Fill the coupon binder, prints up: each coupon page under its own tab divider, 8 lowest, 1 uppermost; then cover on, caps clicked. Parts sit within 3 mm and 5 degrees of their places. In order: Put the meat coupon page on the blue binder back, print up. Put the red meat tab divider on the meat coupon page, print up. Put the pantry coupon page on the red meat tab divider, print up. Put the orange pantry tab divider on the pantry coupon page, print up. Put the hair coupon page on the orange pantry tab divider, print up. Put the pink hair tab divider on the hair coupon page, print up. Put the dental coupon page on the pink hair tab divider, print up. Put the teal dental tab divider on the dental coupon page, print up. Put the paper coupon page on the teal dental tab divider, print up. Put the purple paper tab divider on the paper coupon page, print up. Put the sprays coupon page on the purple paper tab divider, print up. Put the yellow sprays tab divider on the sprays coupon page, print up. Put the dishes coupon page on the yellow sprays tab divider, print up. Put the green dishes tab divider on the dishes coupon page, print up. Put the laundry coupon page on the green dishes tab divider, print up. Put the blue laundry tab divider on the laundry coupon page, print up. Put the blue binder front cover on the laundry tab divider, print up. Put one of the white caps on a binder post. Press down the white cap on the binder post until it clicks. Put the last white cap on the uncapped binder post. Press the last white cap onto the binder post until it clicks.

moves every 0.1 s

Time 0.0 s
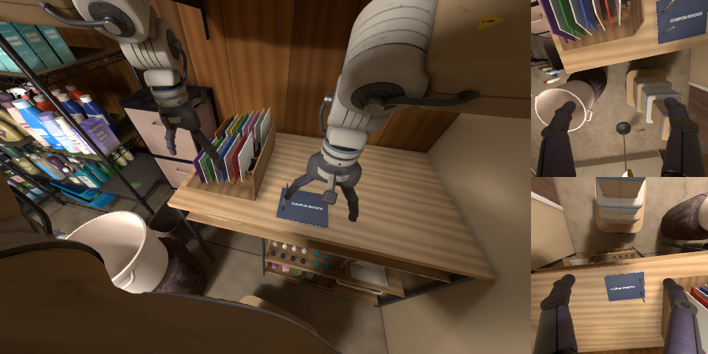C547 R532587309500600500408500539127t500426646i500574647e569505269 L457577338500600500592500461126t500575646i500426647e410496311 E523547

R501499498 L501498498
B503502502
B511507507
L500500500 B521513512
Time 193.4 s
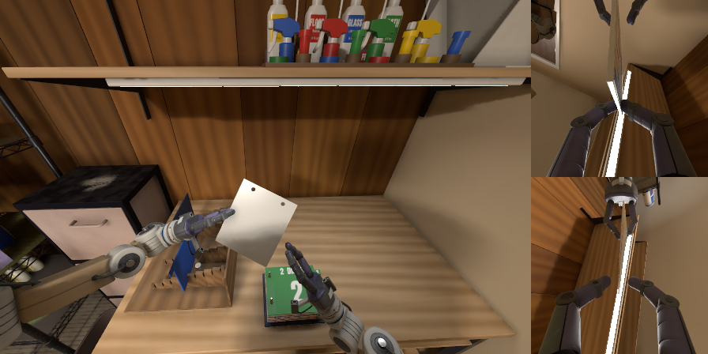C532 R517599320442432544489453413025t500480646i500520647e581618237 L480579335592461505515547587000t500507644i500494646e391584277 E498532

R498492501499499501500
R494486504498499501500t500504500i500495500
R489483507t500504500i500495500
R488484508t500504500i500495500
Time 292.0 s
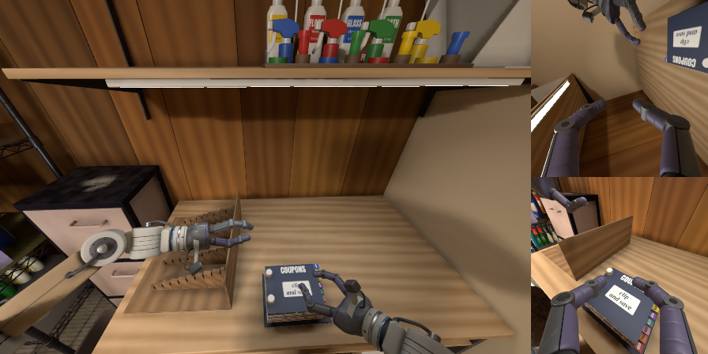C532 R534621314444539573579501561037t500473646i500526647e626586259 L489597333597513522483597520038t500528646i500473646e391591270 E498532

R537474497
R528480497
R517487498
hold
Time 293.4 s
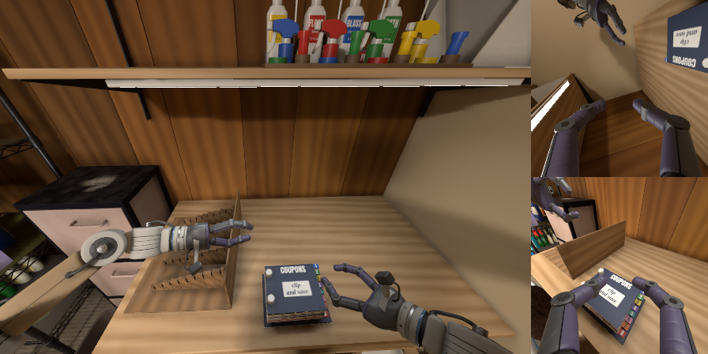C532 R544614314443539573579501561037t500473646i500526647e637571253 L489597333597513522482597519038t500528646i500473646e391591270 E498532

hold
hold
hold
hold
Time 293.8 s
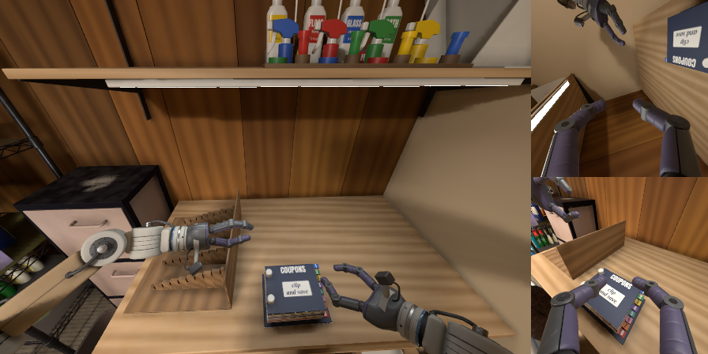C532 R544614314443539573579501561037t500473646i500526647e637571253 L489597333597513522482597519038t500528646i500473646e391591270 E498532

done
